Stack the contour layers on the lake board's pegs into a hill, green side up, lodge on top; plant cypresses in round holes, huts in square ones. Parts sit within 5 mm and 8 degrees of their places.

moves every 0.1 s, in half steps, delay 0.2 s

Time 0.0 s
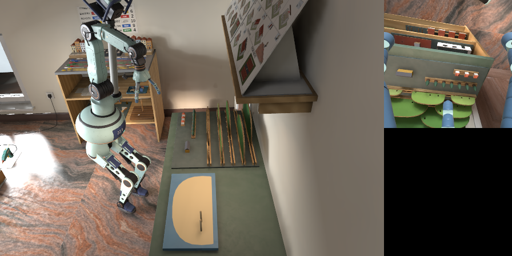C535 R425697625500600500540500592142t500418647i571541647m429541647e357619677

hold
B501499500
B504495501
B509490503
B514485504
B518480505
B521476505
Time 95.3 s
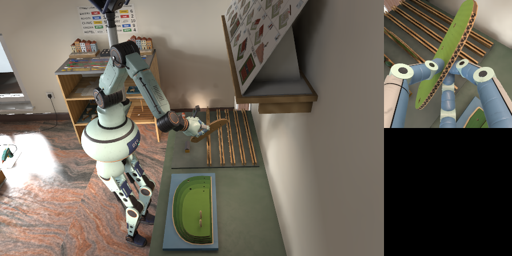C535 R506707541565555552528547416001t500486646i505503646m496503646e424614561

R475522413524528495500
R474522415524528495500
R473522416525528494500
R473522419525526494500
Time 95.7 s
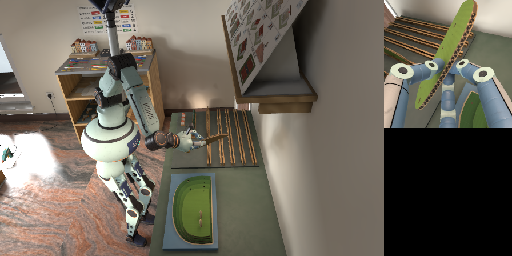C535 R500712521577543546512562422001t500486646i505503646m496503646e422622548

R473524419525526494500
R474526422524528495500
R474526422524528495500
R472526421525528494500
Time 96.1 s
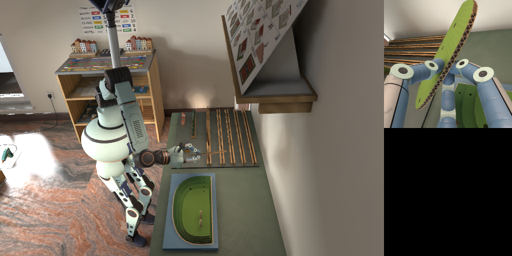C535 R494716503587532537501575434001t500486646i505503646m496503646e418632536

R475526425523528493500
R475526425525530494500
R474526429525528494500
R475530432523528493500
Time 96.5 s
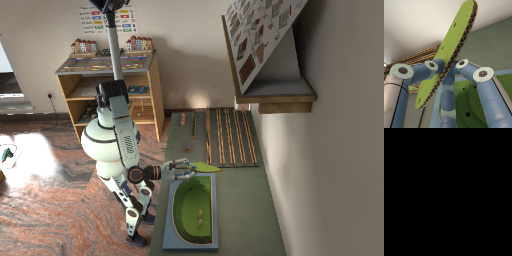C535 R489722485595522523492586450001t500486646i505503646m496503646e414642527

R479532434523528493500
R479532437526528492500
R480534444526528492500
R483538450525526494500
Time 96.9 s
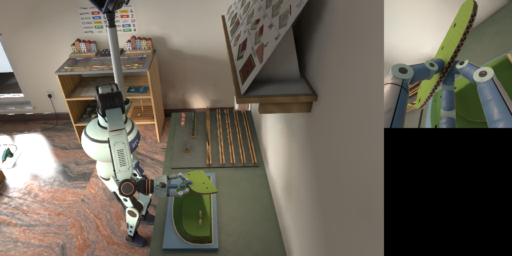C535 R484728469599514506489595470001t500486646i505503646m496503646e410652521

R486540457525526494500
R488536465522524494500
R491528476516518496500
R495520488511512497500
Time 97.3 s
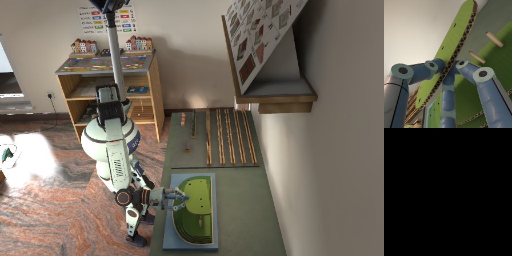C535 R480736458599509489490599490001t500486646i505503646m496503646e408661518

R499510495505506499500
hold
R500502500500502500500
hold
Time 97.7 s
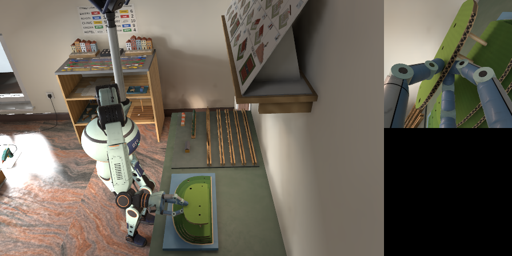C535 R479740455598508482492600498001t500486646i505503646m496503646e408664517

hold
R502504501
R503512499501500498500
R503516499504500498500
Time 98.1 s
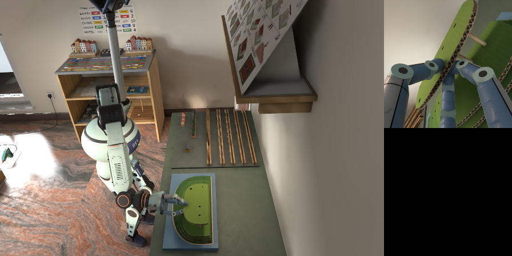C535 R479740455598508481492600498001t500486646i505503646m496503646e408664517

R503516499
R500512500
R500510500
R500508500
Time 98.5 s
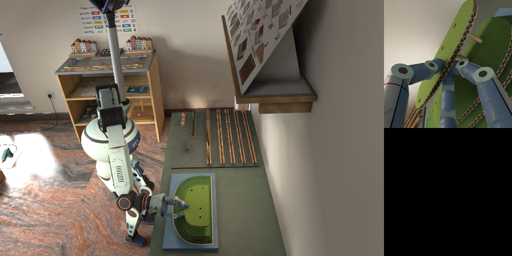C535 R479743455598507482493600500001t500486646i505503646m496503646e409667516

R503506499
R500504500
R497504501
R500504500
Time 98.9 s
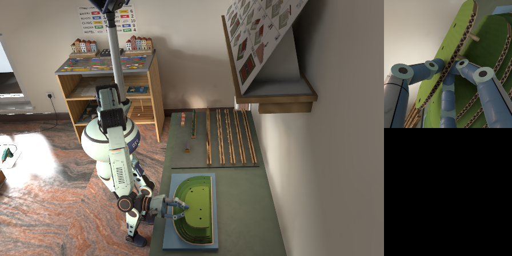C535 R480745455598507482493600500001t500486646i505503646m496503646e409669516

R501504498
R500506500
R499506502
R499506502
